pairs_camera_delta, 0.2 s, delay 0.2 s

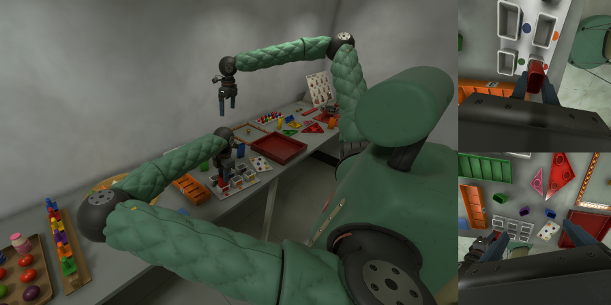R -8 -218 1095, -2 85 53, 44 -47 76, 110. L -27 115 979, -2 85 53, 58 44 -68, 27. Base. Camera 1515, 2 -84 -54

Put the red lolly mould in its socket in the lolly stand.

R: position x=+0 y=+0 z=+0 | L: position x=+0 y=+6 z=+4 rotation rx=+0.1 ry=+0.0 rz=+0.0 grip=-6 | base forward=+0 left=+0 turn_left=+0.0
